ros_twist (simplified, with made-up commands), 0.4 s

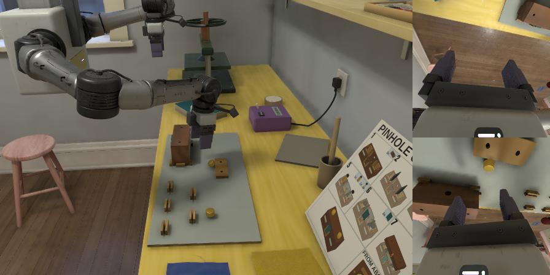R 532 -335 104, -12 -2 -99, 32 -95 -2, 68. L 395 -10 322, 0 0 -100, 0 -100 0, 94. Base. Camera 507 -1302 607, 4 89 -46, 100 -6 -3

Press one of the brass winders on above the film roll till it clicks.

right_twist: {linear: {x: 0.035, y: -0.024, z: -0.068}, angular: {x: -0.05, y: 0.04, z: -0.63}}
right_gripper: {position: 0.068}
left_twist: {linear: {x: 0.000, y: 0.000, z: 0.000}, angular: {x: 0.00, y: 0.00, z: 0.00}}
left_gripper: {position: 0.094}
cmd_vel: {linear: {x: 0.000, y: 0.000}, angular: {z: 0.000}}
